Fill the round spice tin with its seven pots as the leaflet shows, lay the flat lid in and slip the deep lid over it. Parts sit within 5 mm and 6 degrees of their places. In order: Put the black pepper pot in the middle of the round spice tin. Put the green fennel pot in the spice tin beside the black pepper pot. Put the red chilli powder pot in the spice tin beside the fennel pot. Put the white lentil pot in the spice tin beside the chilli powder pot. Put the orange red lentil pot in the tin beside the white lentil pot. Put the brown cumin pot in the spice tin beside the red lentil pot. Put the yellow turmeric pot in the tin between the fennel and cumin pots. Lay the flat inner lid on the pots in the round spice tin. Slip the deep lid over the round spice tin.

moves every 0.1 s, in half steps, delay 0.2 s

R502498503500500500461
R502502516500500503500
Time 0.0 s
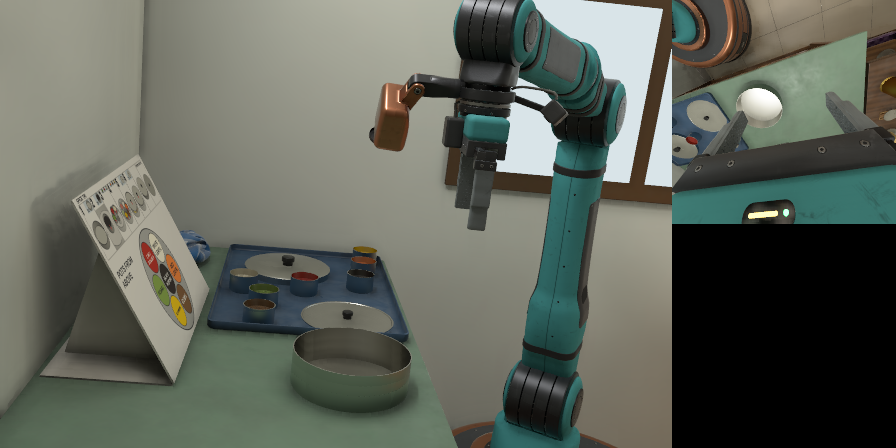C515 R550559484500600500496500400110

R499510537499500506500
R495520569499502513500
R491528602501502522500
R487538627502504530500
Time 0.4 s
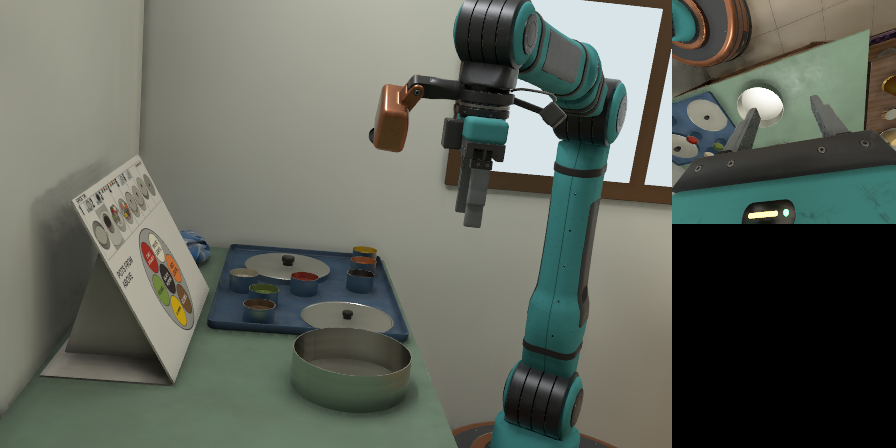C515 R549561488498600500496500400071

R484542644504504537500
R481546650504506541500
R482546655504506541500
R483546656504506537500
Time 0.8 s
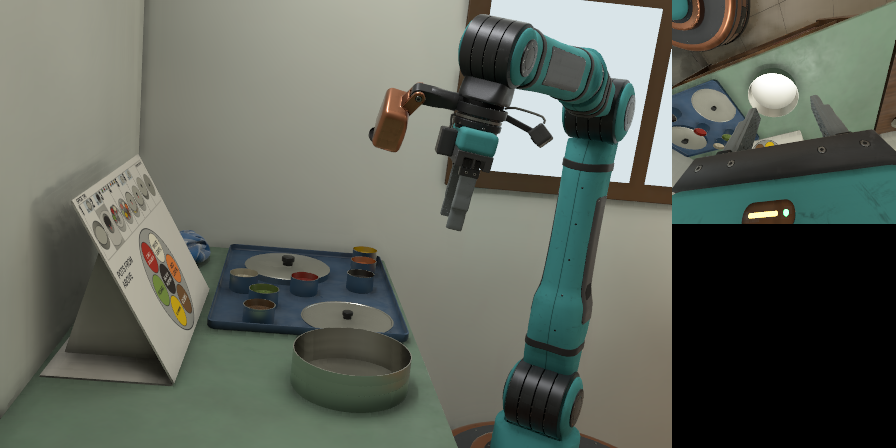C515 R546567508482598501494500400071

R484546658503506532500
R486548657502506523500
R489550657502506513500
R490550656502506506500
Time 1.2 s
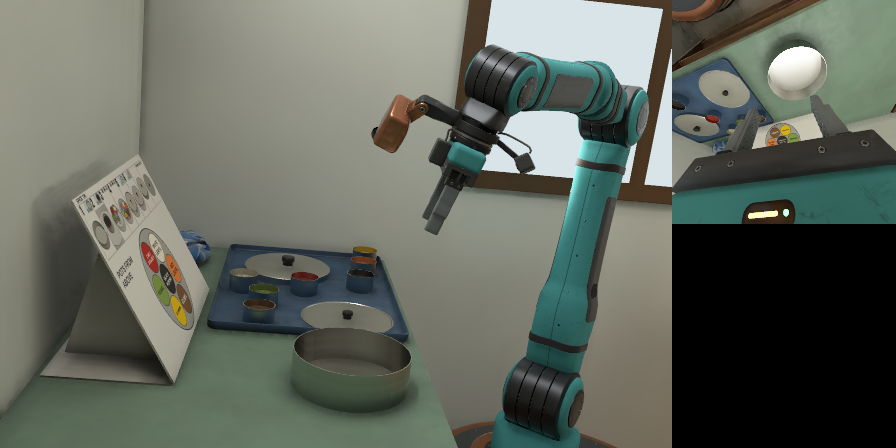C515 R543574531465594503491500400071

R492550655502508503500
R492550655501508502500
R492550655501508502500
R492550655501508502500
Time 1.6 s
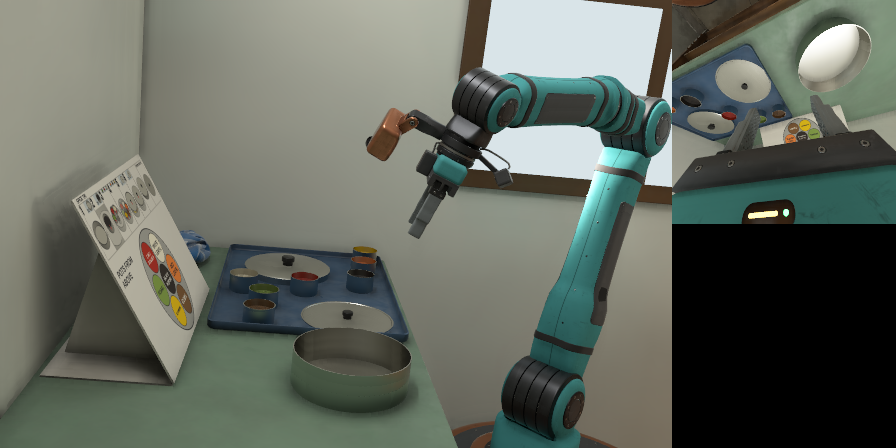C515 R541582554463593504488500401071

R492548655501508502500
R492548652501508502500
R493546649501508502500
R494546644
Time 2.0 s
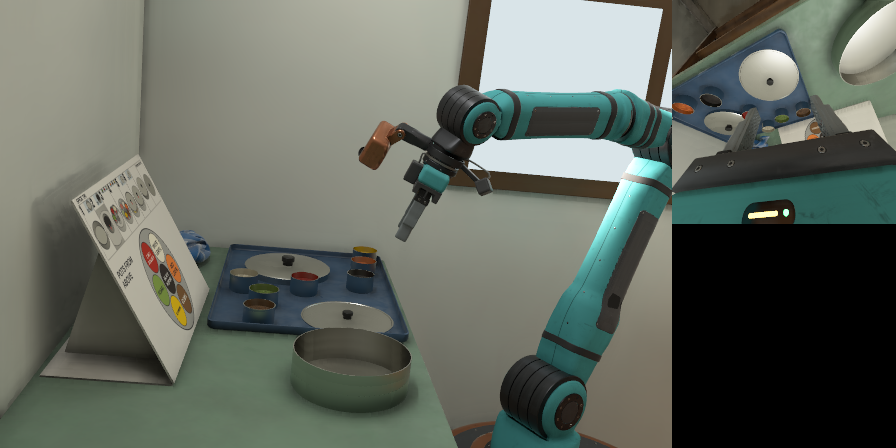C515 R539590577463593505484499401071

R493546639503506500500
R491544636503506500500
R491548636503506500500
R488552636503506500500
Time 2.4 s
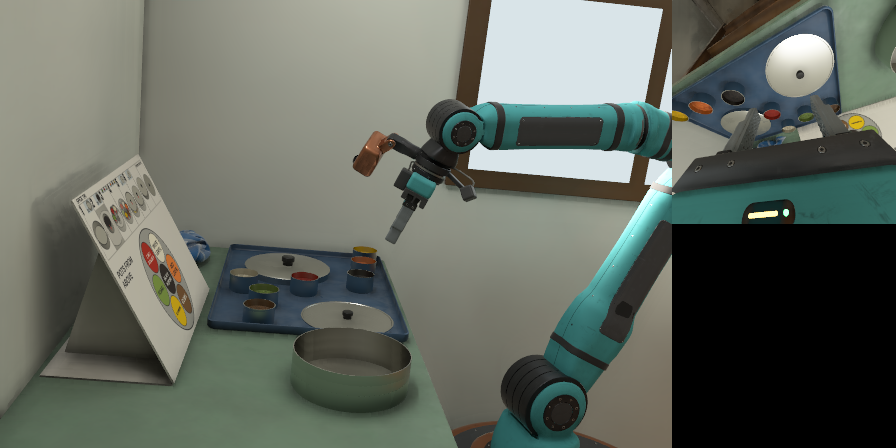C515 R538597598464593506481499402071

R485562635503506500500
R480570631503506500500
R476578615
R474580592501504502500
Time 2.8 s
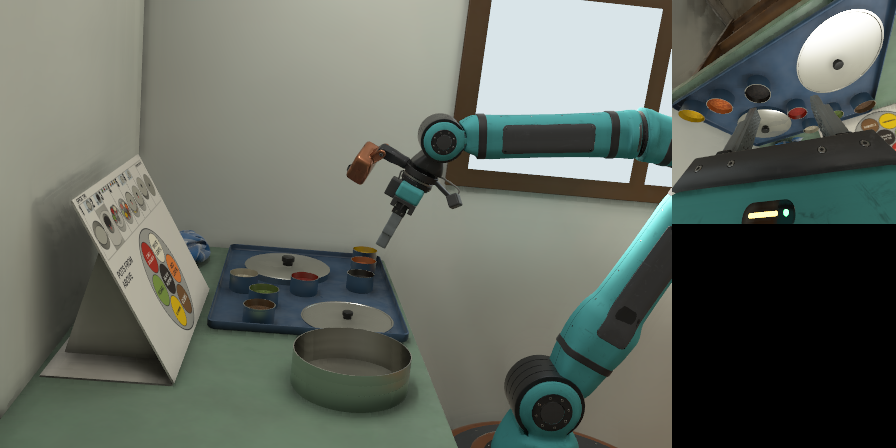C515 R535606618464593507479499402071

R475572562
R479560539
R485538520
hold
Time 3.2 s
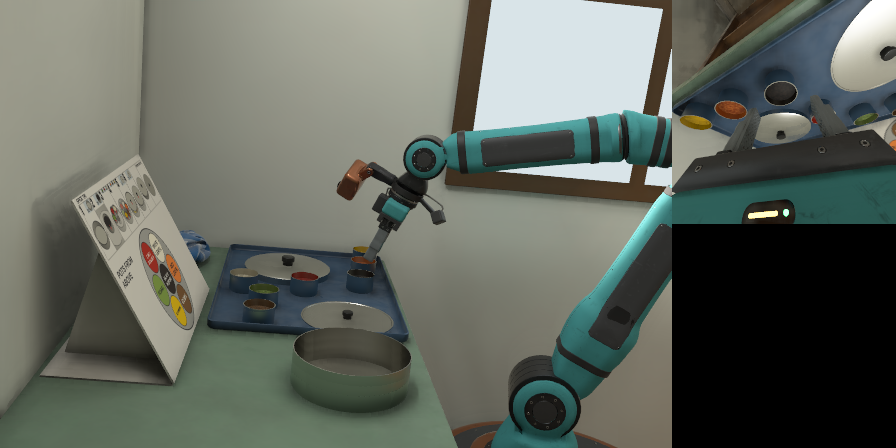C515 R531617630463593508477499403071

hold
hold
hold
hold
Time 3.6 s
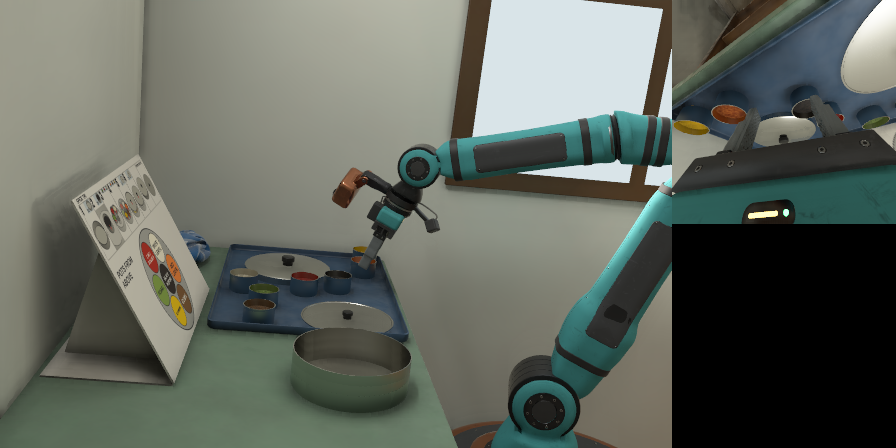C515 R530620631463593508477500403071

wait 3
R502480499
R498464497
R475458486500496500500
R450468474500490500500
R434492466502486499500
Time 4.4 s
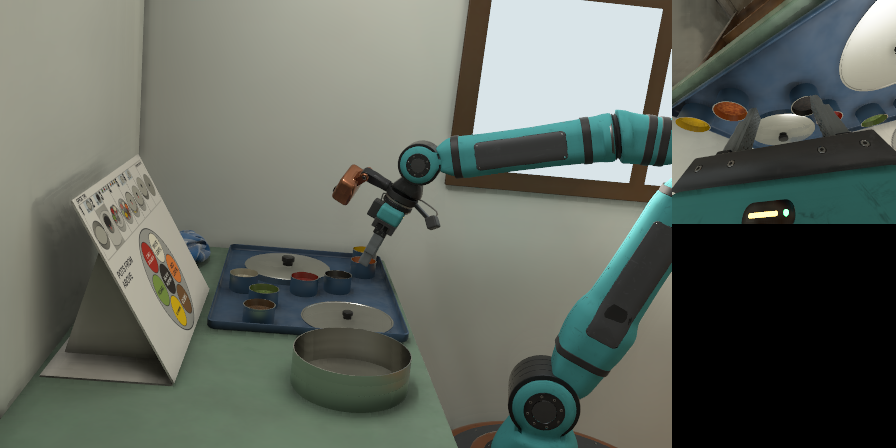C515 R529616631463593508477500403071

R433512467500488500500
R453526475500492500500
R471528484
R487520492
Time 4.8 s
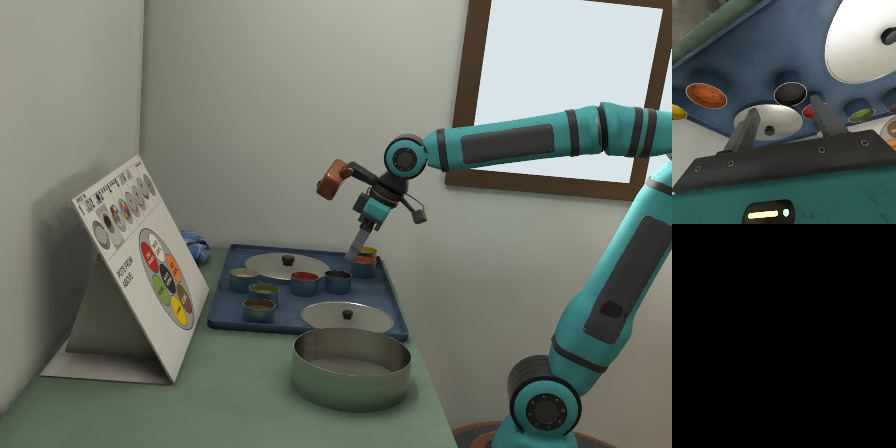C515 R520617626463593507483500401071

R496512498
R500504500
hold
hold
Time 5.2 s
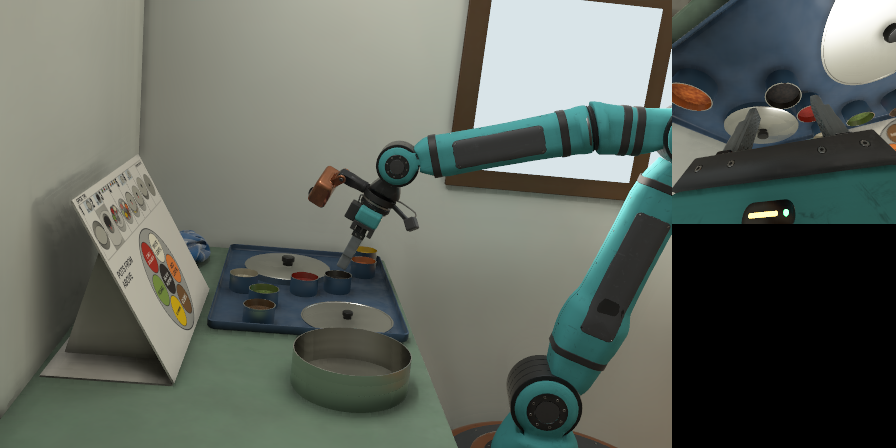C515 R518619625463593506484500401071

R494520502
R485542503500498500500
R483556504
R485554503
R492540503
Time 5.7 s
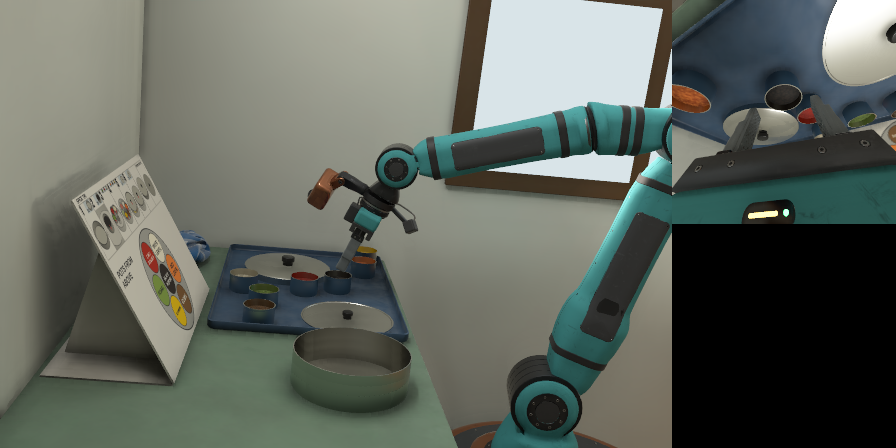C515 R517623625463593506484500401071

R496528501
R500516500
hold
hold
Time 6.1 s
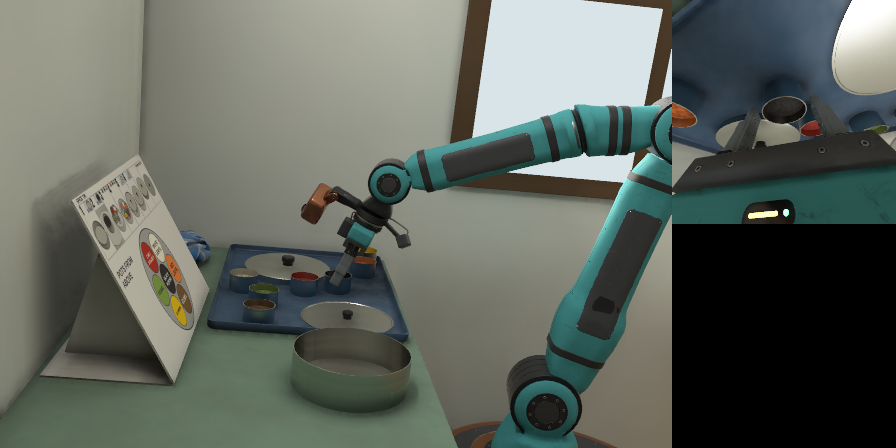C515 R515630625463593506485500401071

hold
R502498499500500500479
hold
hold
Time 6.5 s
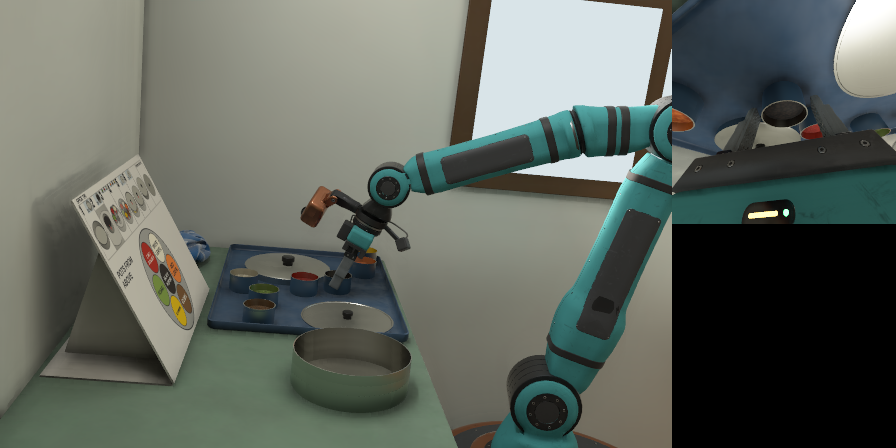C515 R515630625463593506485500401061

hold
R503488500
R503470500500500500492
R500442497
R500410490500498500500
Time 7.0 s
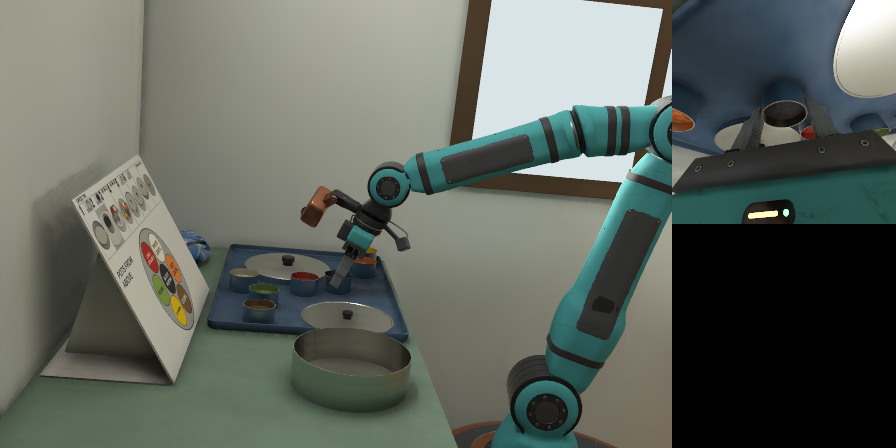C515 R515629625463593506485500401057

R502396464500492500500
R503400427500484500500
R504420387500476500500
R504442360500470500500
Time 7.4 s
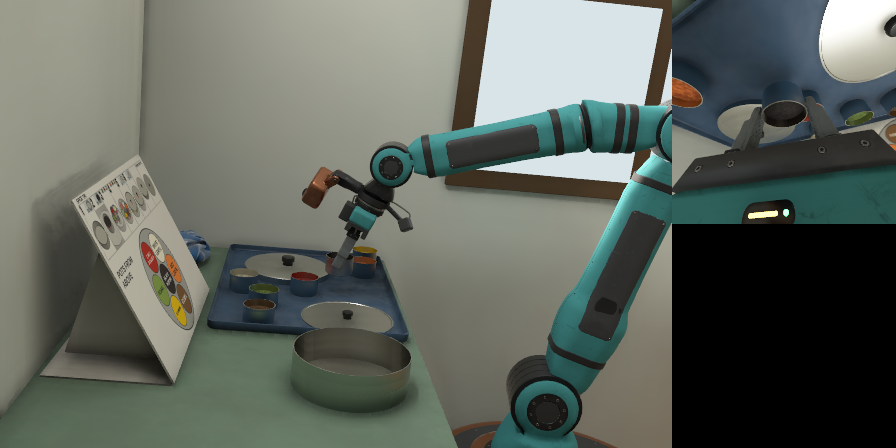C515 R515616621463593505488500401057

R504460346498466501500
R506476339497462500500
R506486334497460500500
R506492334497458500500
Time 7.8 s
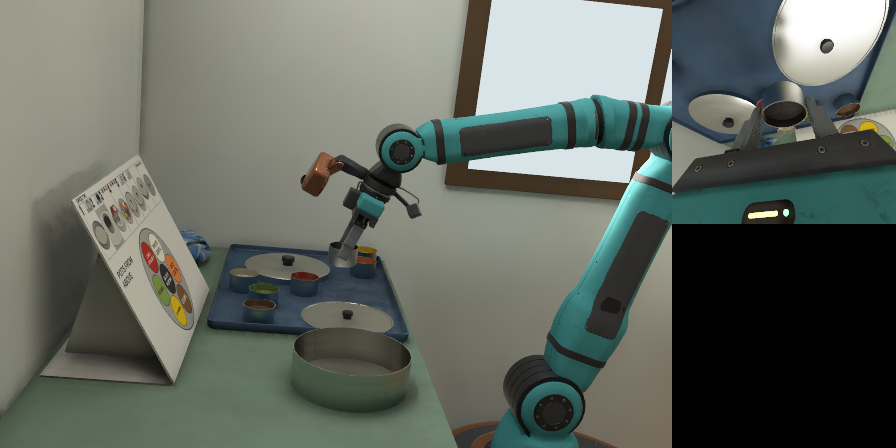C515 R516608600463593500504501400057

R506496332497456500500
R507498333497454500500
R507500333497454500500
R507500333497456500500
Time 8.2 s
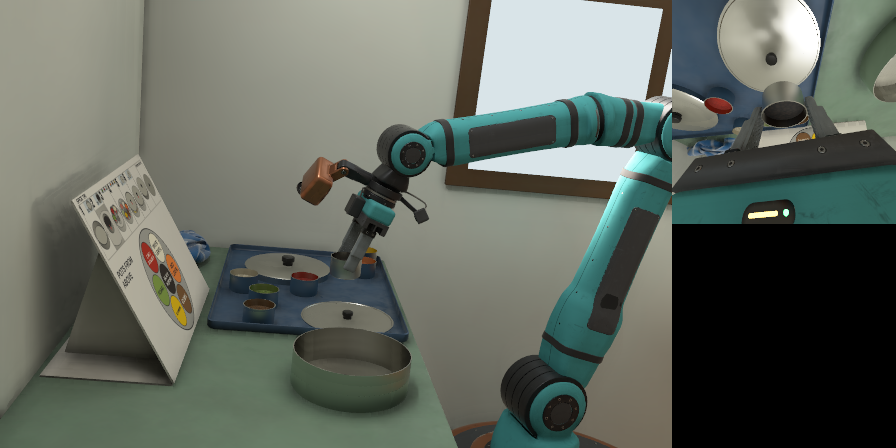C515 R517608575464593492525501403057

R507500333497456500500
R507502333497458500500
R508506335497460500500
R508508338497464500500
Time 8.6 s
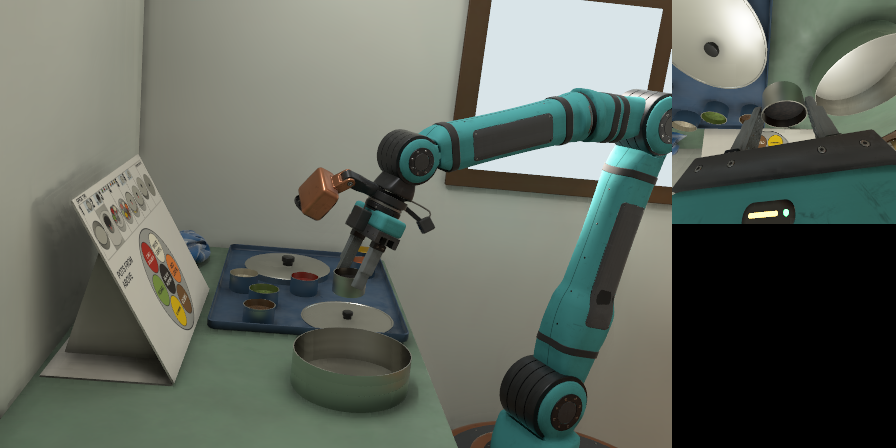C515 R518608551467593484546501411057

R508514348497470500500
R506518363497476500500
R504524392497484500500
R504528422498490501500
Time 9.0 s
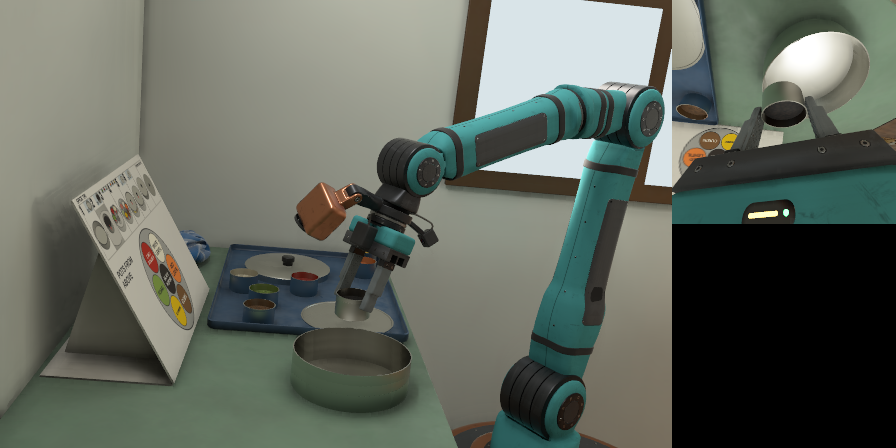C515 R519609528470593478561501421057

R503526452
hold
hold
hold
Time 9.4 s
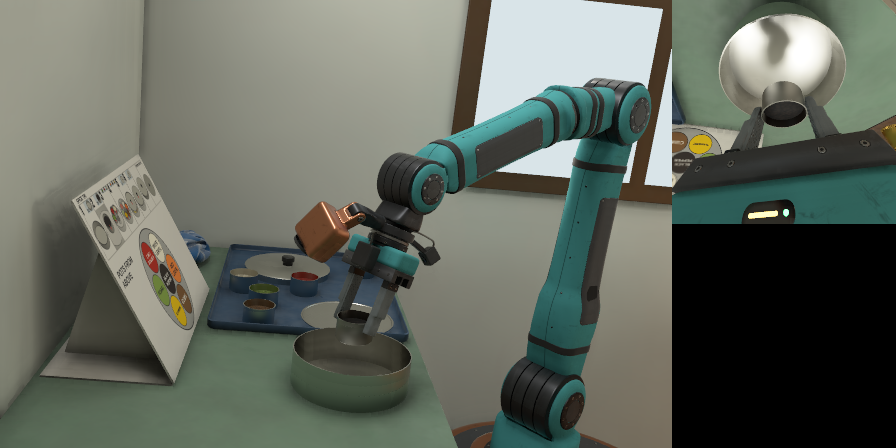C515 R519614517471593476564500423057

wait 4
R502496503
hold
hold
R502514503
R502532503
R502550503
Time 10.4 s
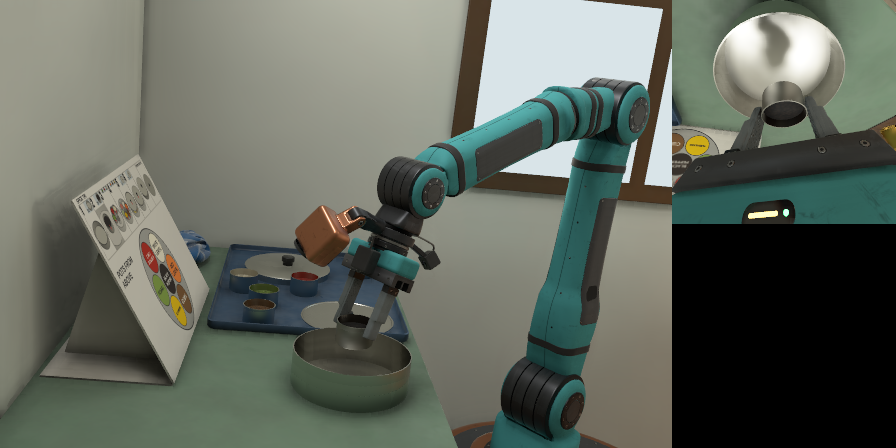C515 R519614517471593476564500423057

R501556502
R501556502
R501550502
R504542502
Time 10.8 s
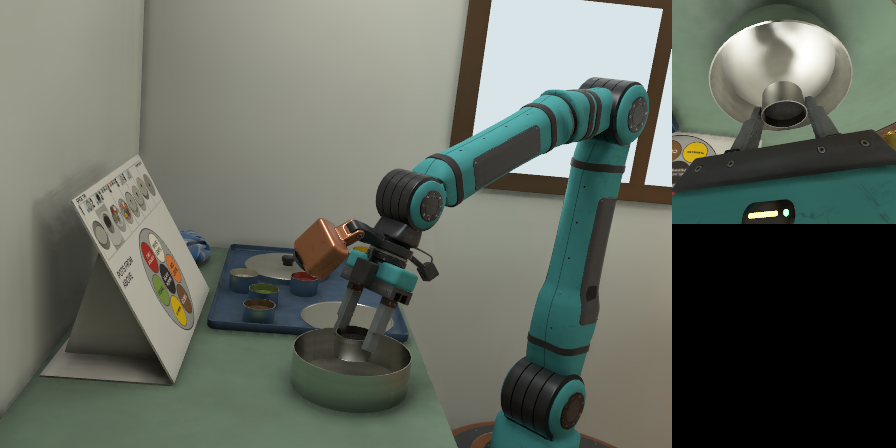C515 R519621517471593476564500423057

R503534500
R503526500
R501520502
hold
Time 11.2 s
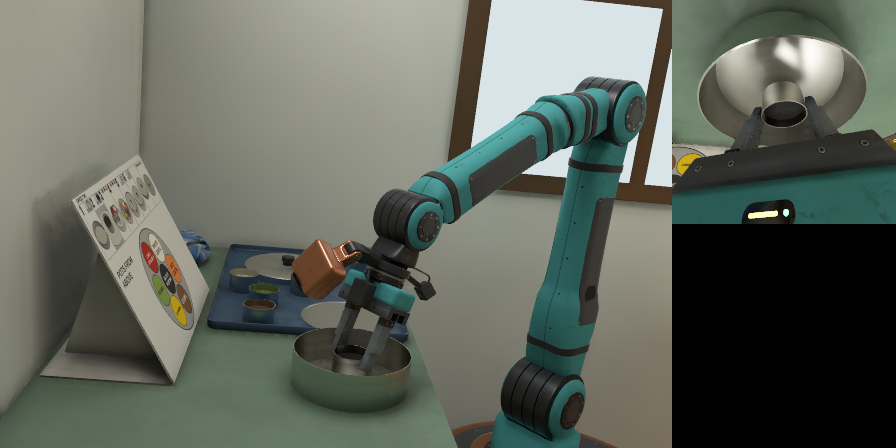C515 R520628517471593476564500423057

hold
hold
hold
R503498500500500500516
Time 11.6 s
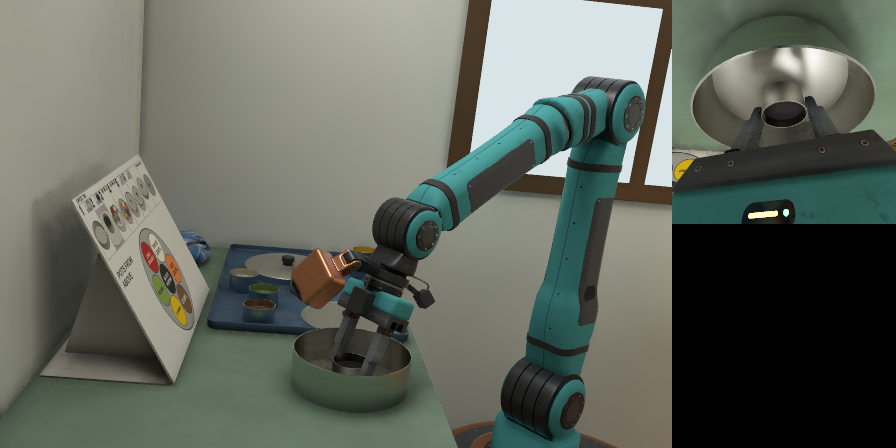C515 R519630517471593476564500423057

hold
hold
hold
R501494502
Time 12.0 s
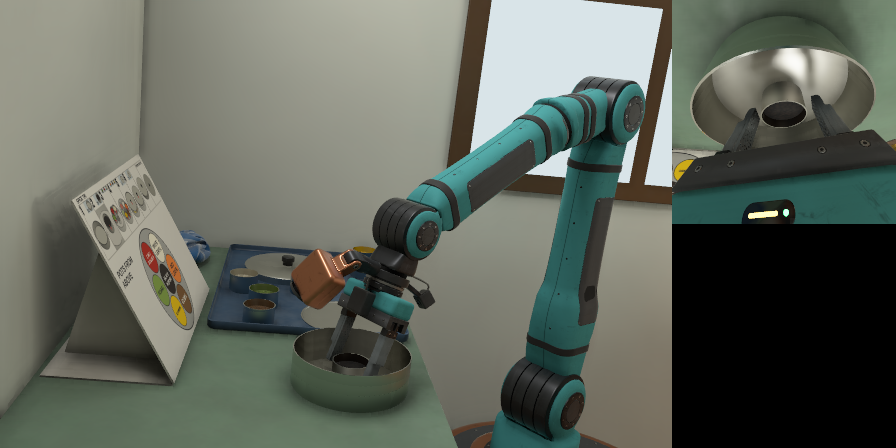C515 R520630517471593476564500423073

R501474502
R501450504
R493418517
R484400536
R464404570500502500500
R448422600500504500500
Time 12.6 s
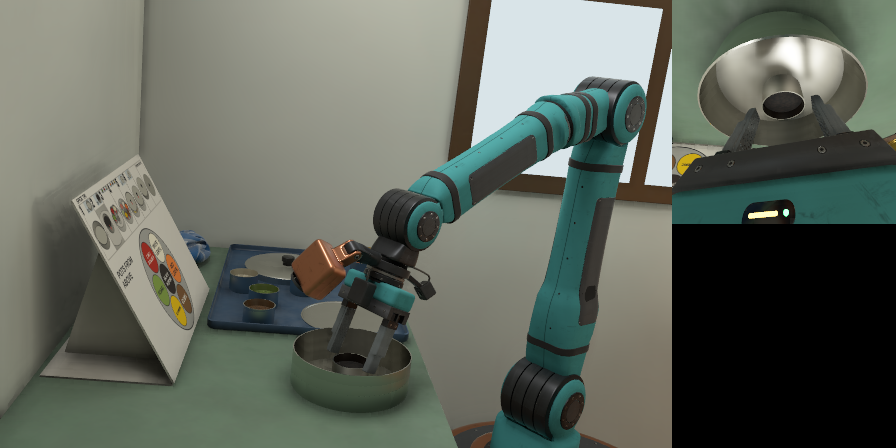C515 R519623518471593476564500423073

R434446625500506500500
R429466636500506500460
R425478641498506501460
R425488643500506500460
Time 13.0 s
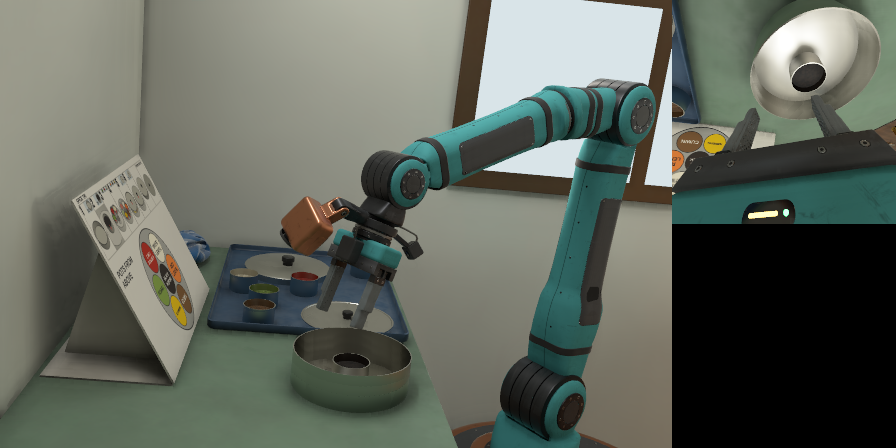C515 R511612532471593476563500422072

R424494646505508494474
R427500647514508485500
R430506650522508475500
R431512649526506467500
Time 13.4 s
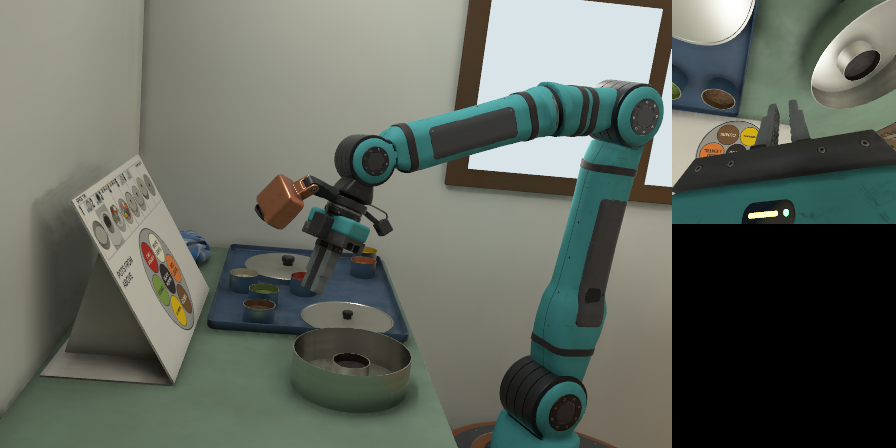C515 R499610553472593477560499420014

R434520649526506464500
R438528644526506464500
R445538630524504468500
R456544607519504475500
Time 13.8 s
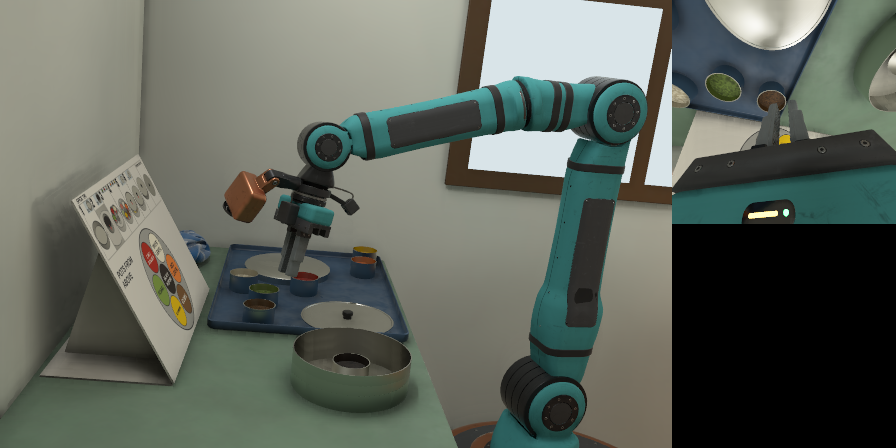C515 R488612575486598489558499418014

R467548575515502482500
R481546545
R490532524
R498518511
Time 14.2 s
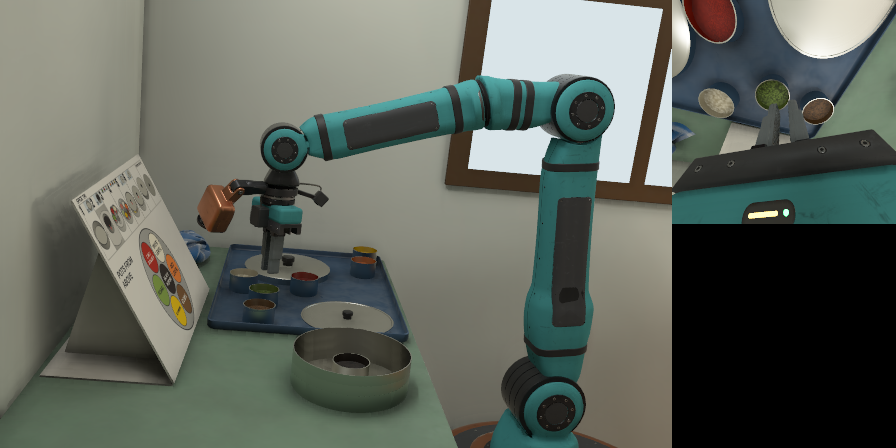C515 R481618591499600498556499417014

hold
R501502502500500500500
hold
hold
